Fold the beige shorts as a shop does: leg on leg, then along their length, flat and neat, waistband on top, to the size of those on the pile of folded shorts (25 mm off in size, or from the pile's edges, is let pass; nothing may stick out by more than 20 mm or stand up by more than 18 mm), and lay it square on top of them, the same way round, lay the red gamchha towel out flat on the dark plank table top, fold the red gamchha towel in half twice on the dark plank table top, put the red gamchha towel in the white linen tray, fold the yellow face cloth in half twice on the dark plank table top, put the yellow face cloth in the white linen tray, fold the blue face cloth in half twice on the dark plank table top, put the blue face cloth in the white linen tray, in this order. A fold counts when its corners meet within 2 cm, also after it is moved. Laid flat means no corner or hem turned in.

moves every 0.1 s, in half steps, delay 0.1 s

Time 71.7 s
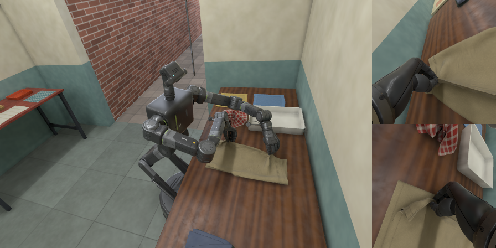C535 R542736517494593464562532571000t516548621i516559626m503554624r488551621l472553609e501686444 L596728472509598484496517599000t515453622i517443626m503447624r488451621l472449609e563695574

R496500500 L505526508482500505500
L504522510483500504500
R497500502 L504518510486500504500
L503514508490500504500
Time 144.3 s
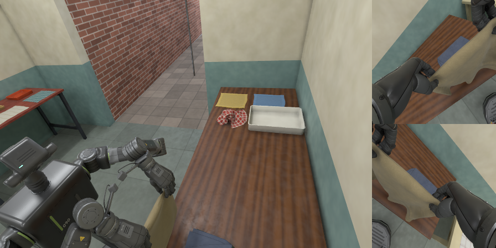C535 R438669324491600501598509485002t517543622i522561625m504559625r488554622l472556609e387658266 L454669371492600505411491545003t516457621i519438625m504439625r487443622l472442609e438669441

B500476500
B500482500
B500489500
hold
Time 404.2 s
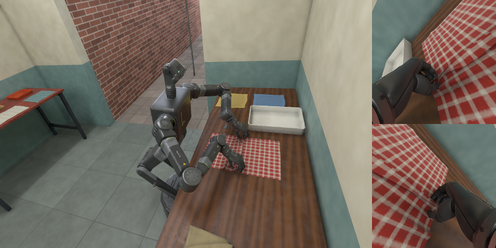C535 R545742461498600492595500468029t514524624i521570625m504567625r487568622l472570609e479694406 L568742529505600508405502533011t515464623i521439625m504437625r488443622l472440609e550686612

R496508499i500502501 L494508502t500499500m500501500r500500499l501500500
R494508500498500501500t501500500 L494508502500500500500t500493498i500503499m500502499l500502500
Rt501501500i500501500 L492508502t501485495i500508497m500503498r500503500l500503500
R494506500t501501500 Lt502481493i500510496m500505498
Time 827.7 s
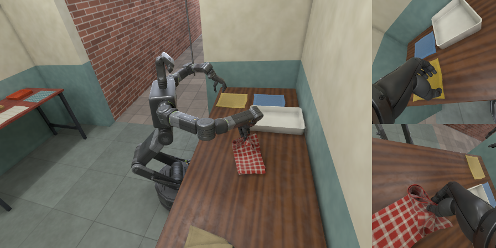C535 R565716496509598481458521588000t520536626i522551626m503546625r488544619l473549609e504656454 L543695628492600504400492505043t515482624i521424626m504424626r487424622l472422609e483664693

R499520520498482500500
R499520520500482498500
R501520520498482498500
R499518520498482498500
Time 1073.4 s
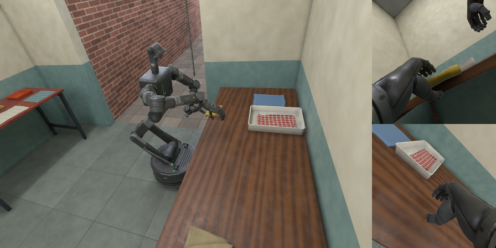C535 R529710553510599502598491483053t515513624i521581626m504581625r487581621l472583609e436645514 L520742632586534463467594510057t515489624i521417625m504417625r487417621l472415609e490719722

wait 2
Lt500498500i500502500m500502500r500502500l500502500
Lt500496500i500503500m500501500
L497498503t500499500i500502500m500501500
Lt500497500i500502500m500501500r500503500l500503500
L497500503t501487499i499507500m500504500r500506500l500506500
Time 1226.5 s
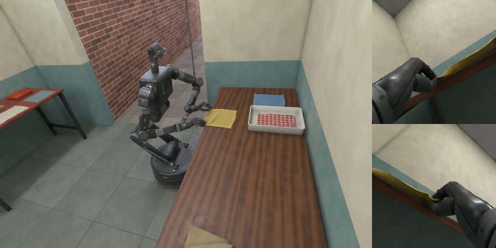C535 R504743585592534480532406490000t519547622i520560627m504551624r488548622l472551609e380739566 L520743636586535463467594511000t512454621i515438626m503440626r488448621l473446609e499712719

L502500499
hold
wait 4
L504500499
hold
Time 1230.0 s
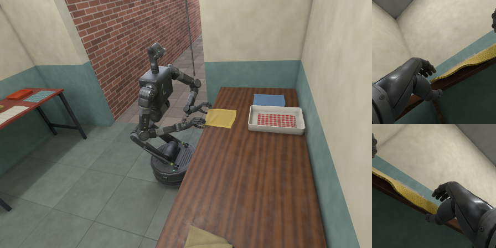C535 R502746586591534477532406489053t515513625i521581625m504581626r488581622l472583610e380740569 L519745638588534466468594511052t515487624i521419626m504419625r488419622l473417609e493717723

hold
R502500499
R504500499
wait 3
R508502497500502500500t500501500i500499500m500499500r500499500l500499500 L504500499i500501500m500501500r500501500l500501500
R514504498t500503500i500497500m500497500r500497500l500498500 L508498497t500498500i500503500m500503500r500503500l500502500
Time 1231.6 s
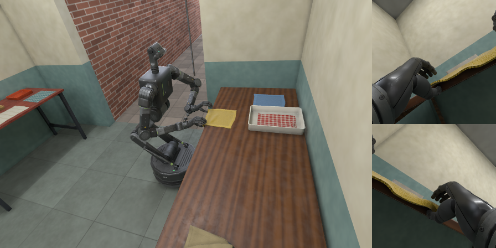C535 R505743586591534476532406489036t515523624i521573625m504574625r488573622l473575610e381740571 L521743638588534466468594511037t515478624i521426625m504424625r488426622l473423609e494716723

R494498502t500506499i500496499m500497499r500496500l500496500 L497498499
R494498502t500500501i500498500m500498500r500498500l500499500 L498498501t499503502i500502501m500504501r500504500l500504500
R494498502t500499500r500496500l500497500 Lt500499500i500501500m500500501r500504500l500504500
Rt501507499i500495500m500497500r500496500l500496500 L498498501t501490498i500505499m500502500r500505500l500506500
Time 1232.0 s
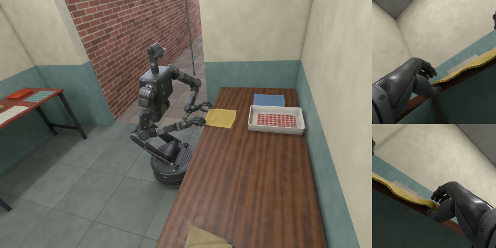C535 R503743586591534476532406489029t515526624i521570625m504571625r488569622l472571610e380740571 L521743638588534466468594511030t515475625i521431625m504429625r488430622l473428609e494716723

R496500501t500501500i500498500m500498500r500498500l500498500 Lt500497500i500503500m500503500r500502500l500501500
R496500501t500502501i500495500m500495500r500497500l500497500 L498500501t500498499i500501500m500502499r500503500l500503500
R496500501t499501501m500495500 Lt500489497i500506499m500505499r500503500l500503500
R496500501t499503500i500495500m500495500r500496500l500496500 Lt499498500i500504500m500505500r500503500l500504500
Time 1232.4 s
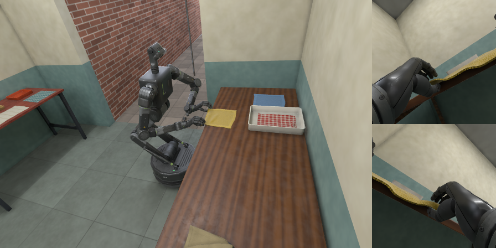C535 R502743587591534476532406489025t516528624i521567625m504568625r488566622l472568610e379740571 L521743638588534466468594511022t516470624i521434625m504432625r488435622l473432609e494716724

R496500499i500499500m500499500r500497500l500496500 L500500500
R496500499t501510497i500495498m500498499r500496500l500495500 L497502499t500502502i500503501m500504501r500503500l500503500
R498500501t500501500i500498500m500498500r500498500l500498500 Lt500501500i500501500m500501500r500505500l500504500
R496502501t500502501i500497501m500496501r500497500l500497500 L497502499t501489497i500506498m500503499r500505500l500505500
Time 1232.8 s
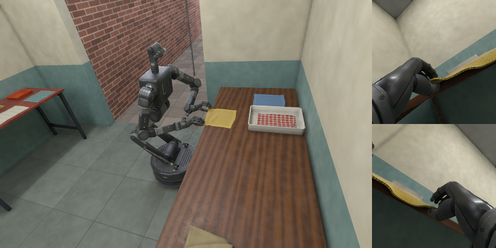C535 R502743587591534476532406489016t515532624i521562625m504564625r488561622l472563610e378739570 L520743638588534466468594511014t515467624i521439625m504437626r488438622l473436609e494716724

Rm500496500 L500502500t500497500i500503500m500505500r500502500l500502500
R496504501t500503500i500495500m500495500r500496500l500496500 L500502500t501494498i500504499m500503499r500503500l500503500
R498504501i500498499m500499499r500496500 L500502500t499504502i500499501m500501500r500502500
R498504501t501511497i500494498m500497499r500495500l501495499 L498502501t500500501i500503500m500505500r500504500l500504500
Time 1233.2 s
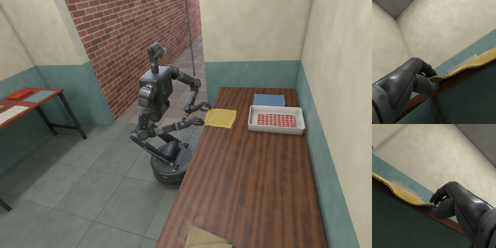C535 R501743587591534476532406489009t515534624i521558626m504559625r488558622l472559610e378739570 L520744638588534466468594511004t515461623i521443625m504442625r488443622l473441609e494716724

R498502501t500501500i500498500m500498500r500498500 Lm500504501r500505500l500505500
R498502501t500502501i500497501m500496501r500495500l500494500 L499502498t500496500i500505500m500505500r500505500l500505500
Rt500502501i500496501m500496501r500495500 Lt500496500i500505500m500506500r500505500l500505500
Rt500504500i500494500m500495500r500495500l500495500 Lt500495500i500505500r500505500l500505500
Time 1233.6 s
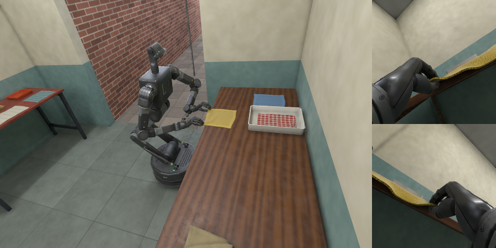C535 R500744588591534476532406489003t515538624i521555626m504556625r488553622l472554609e378739570 L520744638588534466468594511002t515463624i521445626m504445626r488448622l473446609e493717724

R501500497t500507500i500492498m500494500r500496500 Lt500493500i500507499m500507500
Rm500494500 Lt500492498i500506498m500504498
Rt500509498i500493498m500498499 Lt502477492i499514495m501508496
Rt502524491i499486495m500494496 Lt504464483i497520491m501512493
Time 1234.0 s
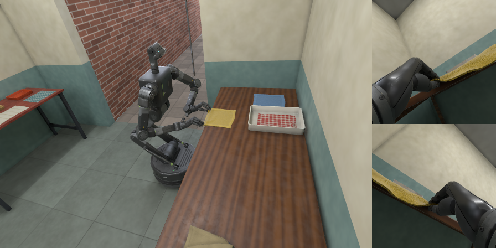C535 R500744587591534476532406489000t515537626i521552626m504551627r488547622l472549609e377739570 L519744638588534466468594511001t515463626i522447626m504448627r488453622l473451610e493717723

Rt504536483i497480491m501490494 Lt505459479i497523489m501513493
Rt505541479i496477489m501489494 Li496522490
Rt504539479
hold
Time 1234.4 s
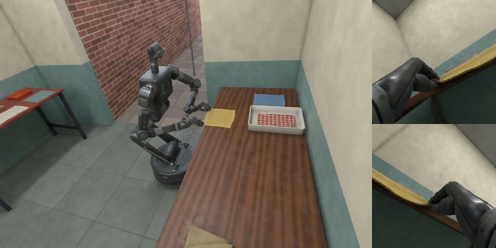C535 R500744587591534476532406489000t515540626i523551626m504549625r488547622l472549609e378739570 L519744638588534466468594511000t512460625i522449626m503449626r488453622l473451609e493717723

hold
R504490499499500503500 L504490499499500503500
R506478498 L506478498499500504500e511488503
R509466497502500506500 L511464496500500506500
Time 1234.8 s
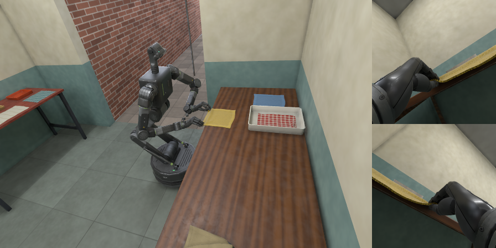C535 R501743587591535476533406490000t514540625i522551626m503549625r488547622l472549609e377739570 L520743638587535466467594510000t512460625i521449626m503450626r488453622l473451609e493717724

R513462494503500509500 L516458497503500509500
R520458491504500513500 L522456495504498511500
R524460490505500515500 L525460492505498515500
R526462489506500517500e510510562 L528462491506500517500
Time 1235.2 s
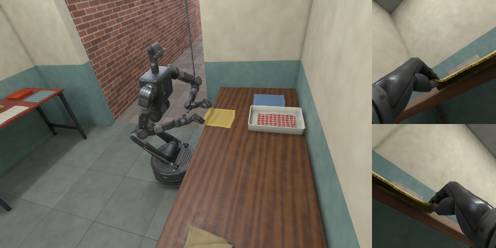C535 R503736586588541477540409488000t515540625i522551626m503549625r488547622l472549609e376740575 L523736637585541467461591512000t512460625i521449626m503449626r488453622l473451609e496712726

R527464487506500517500t505538480e525510530 L530464490506500519500
R530466488506500517500e541510482 L530468490506500519500
R530470488506500517500e551508451 L530470488506500517500
R528476489506500519500 L528472489506500517500
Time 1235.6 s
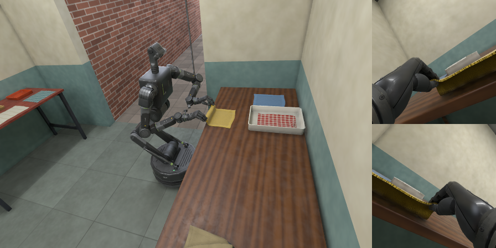C535 R509730584583552479550415484000t515541625i522551626m503549625r488547622l472549609e381742581 L528730635579553469449585516000t512460625i521449626m503449626r488453622l473451609e500707727

R526478489506500519500 L526474489506500517500
R524478490506500519500 L527476491506500517500e519470500
R524478490506500519500 L527476491506500517500
R524480490506500517500 L527478491506500517500
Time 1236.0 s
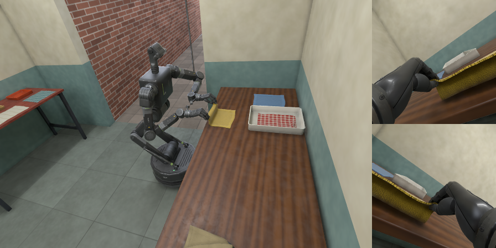C535 R514726582576563481560422481000t515541625i522551626m503549625r488547622l472549609e392743571 L533725633572563471440578519000t512460625i521449626m503449626r488453622l473451609e503702727

R524482490504500518500 L527480491506500519500
R524484490506500517500 L527484493506500519500
R524484490506500519500 L525484492506500517500
R526484489506500519500 L525484492506500517500
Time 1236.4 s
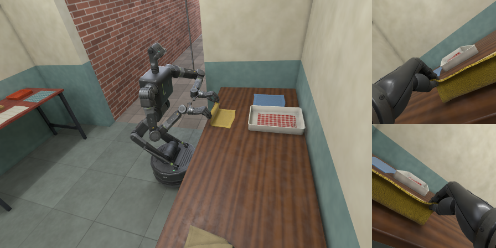C535 R518723581568572484569431478000t515541625i522552626m503549625r488547622l472549609e403742566 L538722632564572474431569522000t512460625i521449626m503449627r488453622l473451609e506696727

R524486490506500517500 L525486492506500517500
R524490490506500517500 L527490491506500517500e515472493
R523492488506500517500 L527492491506500517500
R523494488506500517500 L525494492506500517500
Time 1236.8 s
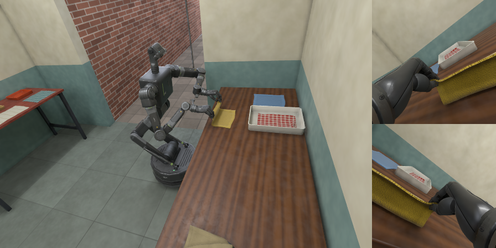C535 R523721579558580487577441476000t515541625i522552626m503549625r488547622l472549609e415741563 L543721630555580477423559524000t512460625i521449626m503449627r488453622l473451609e508692726

R523498488506500517500 L525498492506500517500
R524504490506500517500 L525502492506500517500
R524506490504500518500 L525506492506500517500
R524508490506500517500 L527506491506500517500
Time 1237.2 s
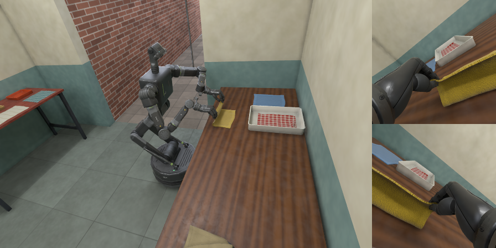C535 R528722577548587490583451474000t515541625i522552626m503549625r488547622l472549609e424738562 L548721628545587480417549526000t512460625i521449626m503449627r488453622l473451609e510688724

R524506490506500517500 L525508492506500517500
R522508491506500517500 L525508492506500517500
R520508491506500517500 L523508492506500517500
R520510491506500517500e536480488 L523512494508500516500e510484484
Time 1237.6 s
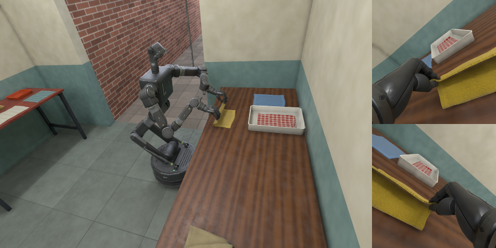C535 R532724576537593493588462472000t515541625i522552626m503549625r488547622l472549609e432735562 L553723627534593483411537528000t512459625i521449626m503449627r488453622l473451609e512686722

R520512489506500517500e536476482 L521514493508500516500e510484484
R520514489504502518500e533478485 L521514493506500517500
R520516489506502517500 L521516493506500517500
R520516491506500517500 L522516495506500517500
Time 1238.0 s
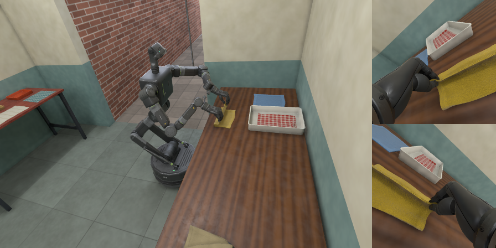C535 R536727574526597497592474470000t515541625i522552626m503549625r488547622l472549609e439731560 L557726625522597487408525529000t512459625i521449626m503449627r488453622l473451609e514683718

R518516492506500517500 L522518495508500516500
R518514492506500517500e530478496 L522518495508500516500
R518514490506500517500e530474488 L522516495506500517500
R518514490506500517500e531472486 L522514495506498517500
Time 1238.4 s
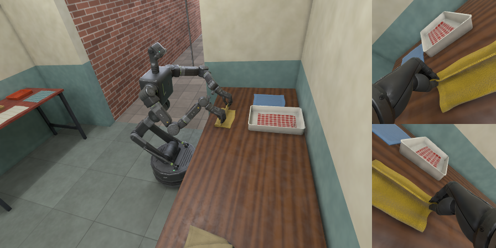C535 R540731573514599501594487470000t515541625i522552626m503549625r488547622l472549609e445728560 L561730624511599491406513530000t512459625i521449626m503449627r488453622l473451609e515682714

R518514490504500518500e531470486 L520514496506500517500
R518514490504500518500e530470488 L520516496508500516500
R518514490506500517500e528470489 L520518496508500516500
R516518492506500517500e527472491 L518520496508500516500
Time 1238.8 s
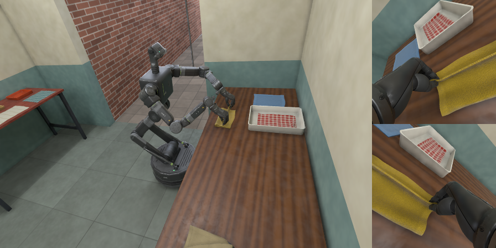C535 R544734571502600504595500470000t515541625i522552626m503549625r488547622l472549609e451722557 L564734623498600495405500530000t512459625i521449626m503449627r488453622l473451609e517681709

R514518491506500517500e525474492 L516520497505500515500
R510516492504500513500e520480498 L512516498504500513500
R505512496503500509500e513486502 L508514499503500509500
R501508497e507492502
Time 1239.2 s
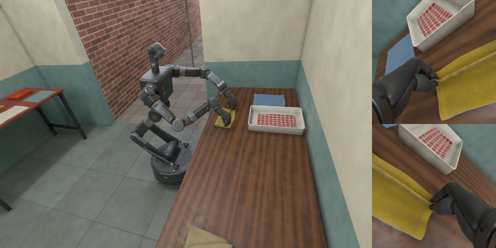C535 R546737570491599509595511470000t515541625i522552626m503549625r488547622l472549609e456717556 L567737622488599498405489530000t512459625i521449626m503449627r488453622l473451609e518682704

L501504504503500501500
hold
R497500499498502501500
hold
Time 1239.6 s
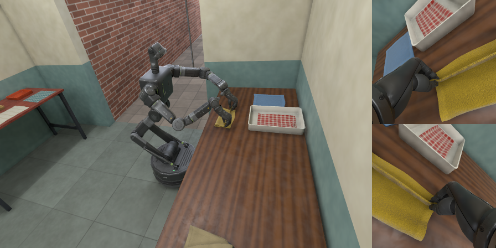C535 R546738570490599509595512470000t515541625i522552626m503549625r488547622l472549609e457716556 L567738622486599498406487530000t512459625i521449626m503449627r488453622l473451609e518682702

hold
hold
Rt504534483i497479490m502493496r500501500l500501500 Lt507466483i498520491m502512493r500499500l499499500
Rt503522491i498487495m502497498r500503500l500503500 Lt505478491i499512495m501507495r500497500l499497500
R499500498t501502498i499501499m501506500r500507500l500508500 L501500502t503498498i500498499m500497498r500493500l499492500
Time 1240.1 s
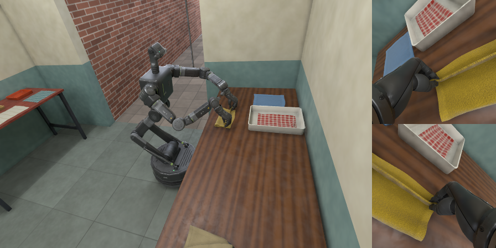C535 R546738570490599509594512470000t515541625i522552626m503549625r488547622l472549609e457716556 L567738622486599499406487530000t512459625i521449626m504449627r488453622l473451609e518682702

R501500497t500500499i499500499m501503500r500505500l500505500e503492491 L503500501t502500500i499499499m499499498r500495500l500495500
R503498497t501494499i499508500m501508500r500507500l500506500 L504500501t502506500i499494499m500495498r500493500l500494500
R503498497t502499499i499504499m501503500r500502500l500502500 L504500501501500497500t502504500i499498499m500498499r500496500
R504498499t501494499i499508496m500508500r500506500l500506500 L504498499t501509499i499493498m500493499r500492500l500492500
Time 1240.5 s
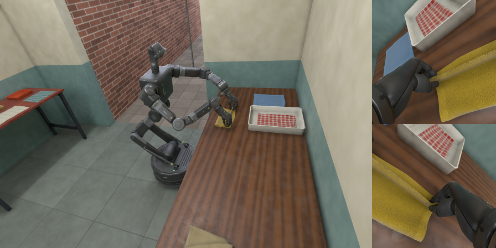C535 R547738570490599508594513469001t514538625i521555627m504554625r488554622l472556609e457715555 L568738622486599499406487530002t515461625i521444626m504445625r488446622l472444609e518682702

R504498501t500498500i500503498m500503500r500504500l500504500 L503498497t500503500i500498500m500498500r500496500l500496500
R506498498t500493500i500506500m500506500r500508500l500508500 L503498497t499505500i500495500m500495500r500493500l500493500
R506498498r500506500 L503498497t499503500i500496501m500496501r500495500l500495500
R506498498t500494500i500505501m500505500r500506500l500506500 L506498498t500504500i500496500m500495500r500495500l500495500
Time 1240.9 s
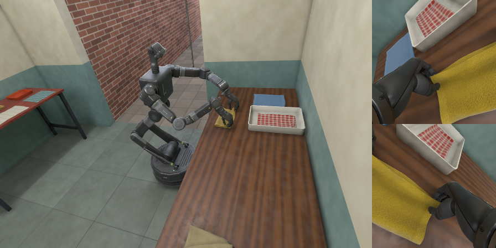C535 R548738570490599508594512469012t515534624i521561624m504561625r488560622l472562609e458715555 L569738621487599499405488530013t515468624i521439625m504439625r488439622l472437609e518682701

R506496498 L508498497m500497500
R508498497t500496501i500504501m500504501r500504500l500504500 L508498497t500504500i500497500m500496500r500496500l500497500
R508498497m500503500r500503500 L508496497
R508498497t500496500i500504500m500504500r500504500l500504500 L508496497t500504500i500496500m500496500r500496500l500496500
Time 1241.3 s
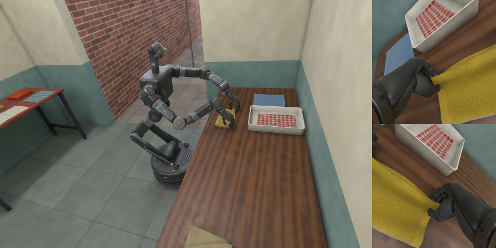C535 R550738569490599508594512470024t515527624i521566625m504566625r488566622l472569609e459714556 L571738621487599499405488530022t515472624i521435625m504434625r488434622l472432609e518682700

R508496497t500499500i500501500m500502500r500502500l500502500 L508498497m500498500r500498500
R506498498t500496500i500504500m500504500r500504500l500504500 L506498498t500504500i500496500m500496500r500496500l500496500
R504496499t500498500i500502500m500502500r500502500l500502500 L504496499
R502492499t500496500i500504500m500504500r500504500l500504500 L501492497t500504500i500496500m500496500r500496500l500496500
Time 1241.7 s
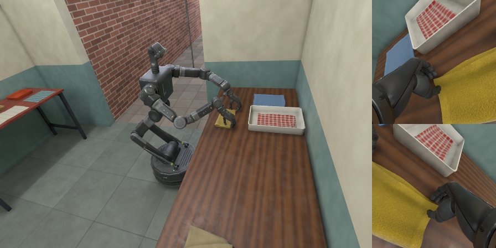C535 R552738568490599508594512469031t515524625i521570626m504570625r488571622l472572609e460713556 L573738620487599499405488530030t515476624i521430625m504430625r488429622l472428609e518682698

R502486499t500498500i500501500m500502500r500501500l500501500 L501488497r500498500
R500482500t500495500i500504500m500504500r500504500l500504500 L500482500t500504500i500496500m500497500r500497500l500496500
R500478500t500498500i500502500m500502500r500502500l500502500 L500478500
R498474501t500496500i500504500m500504500r500504500l501504500 L498474501t500504500i500497500m500497500r500496500l500497500
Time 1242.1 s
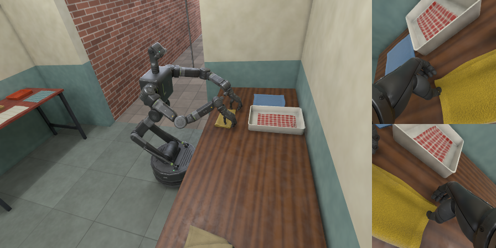C535 R552737568490599508594512469038t515520625i521573626m504574625r488574622l472576609e461712556 L573737620487599499405488530039t515480624i521426625m504426625r488425622l473423609e518681698

R496472501t500498500i500502500m500502500r500502500l501502500 L494472502
R492470503t500496500i500504500m500504500r500504500l500504500 L492470503t500504500i500497500m500497500r500497500l500497500
R490468501t500498500i500502500m500501500r500502500l500502500e503486484 L491470503
R490470501t500497500i500503500m500502500r500503500l500503500e503486484 L491472503i500498500m500498500r500498500l500498500e504482505
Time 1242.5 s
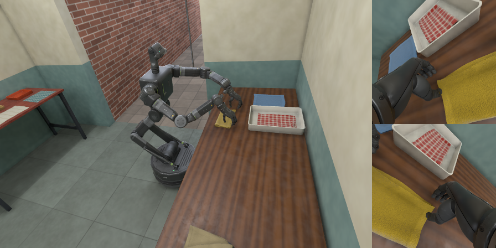C535 R552732568490599508594512469046t515517625i521577626m504578625r488578622l473580609e462710556 L573732620487599499405488530046t515484624i521423625m504423625r487422622l473420610e519679699

R490478501e501490489 L491478503
R494486502r500501500l500501500 L494486502m500499500
hold
R498498501
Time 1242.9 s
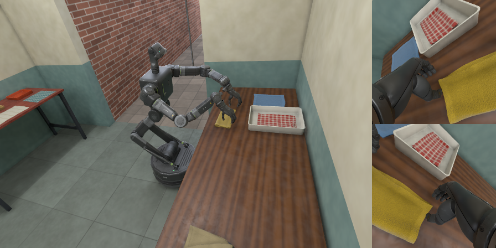C535 R551727569490599508594512469051t514514625i521580626m504579625r487580622l473583609e462708553 L572728620487599499405488530050t514486624i521421625m504421625r487420622l473418610e519676700

hold
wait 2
L496496501
R496496501 L494496502
hold
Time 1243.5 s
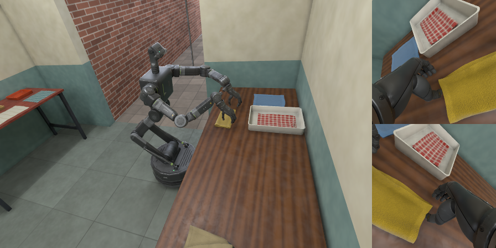C535 R551727569490599508594512469051t515514625i521580626m504579625r487580622l473582609e462708554 L571728620487599499405488530050t515486624i521421625m504420625r487420622l473418610e519676700

hold
hold
R496496506499496498500m500501500 L499494504
R494496513499490496500t500498500i500502500m500502500r500502500l500502500 L499490511497500499500
R492494521498482494500 L500484519
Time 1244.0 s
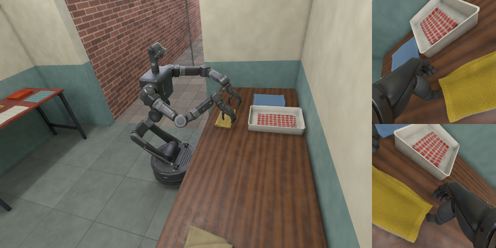C535 R550727569490599508595512470051t515514625i521580626m504580625r487580622l473582609e462708553 L571727621487599499405488530050t515486624i521421625m504420625r487420622l473418610e519676700

R492494526497476492500t501498500i500502500m500502500r500502500l500502500 L497484524495500497500
R492494528496472493500t501498500 L494484527494500496500
R492496526496474493500t500497500i500502500m500503500r500502500l500502500 L491486530494500494500
R492496528496474495500t500498500m500502500 L489488531494500494500
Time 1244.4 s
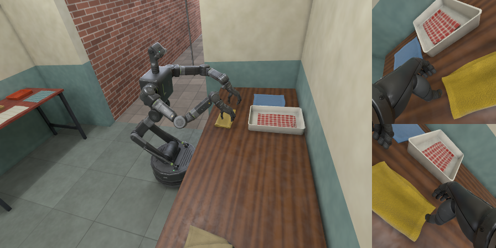C535 R549726574493600505598507484055t515512625i521582626m504582625r487583622l472585609e461710553 L571725625489599496405491530050t515486624i521421625m504420625r487420622l473418610e518676706

R494496525498474494500t500498500i500502500m500502500r500503500l500502500 L487490530492500494500
R494496527498474494500i500502500 L482490529492500494500
R494496525498474494500t500497500i500503500m500502500r500502500l500502500 L480492530492500494500m500501500r500501500l500501500
R494496527496474495500t500498500i500502500m500502500 L477494533491500492500
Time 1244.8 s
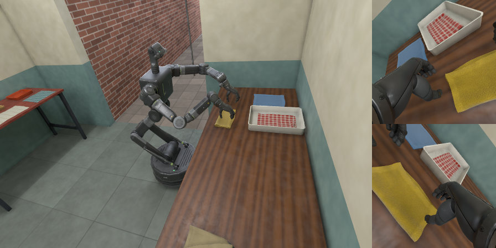C535 R548726579497600502600503502060t515509625i521584626m504584625r487585622l472588609e459711552 L569723630493599491405496531050t515486624i521421625m504420625r487420622l473418610e516676715

R494496527496474495500t500497500i500502500m500503500r500502500l500502500 L477496533491500490500
R496498527499474496500 L475496532491500490500
R496498527499474496500t500498500i500502500m500503500r500503500l500501499 L473496532489500491500t501499500
R497498524499476498500 L471496533489500491500i500501500
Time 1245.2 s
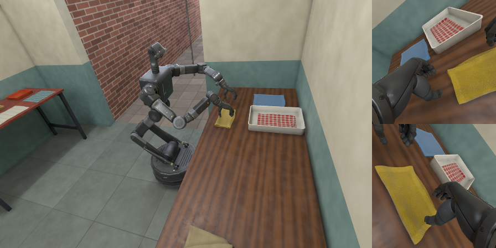C535 R548726584500600499598501520066t515506625i521587626m504587625r487587622l472590609e459711552 L565722637499599485405504531050t515486624i521421625m504421625r488421622l473419610e513678726

R498498526499476498500t500498500i500502500m500502500r500502500l500503499 L469500533489502491500t500499500
R497502524499476498500 L463502533488502489500
R496508525497474499500t500497500i500503500m500502500r500502500l500505498 L455506536487502487500e461504559
R496512525497474499500i500502500 L447508538487502487500
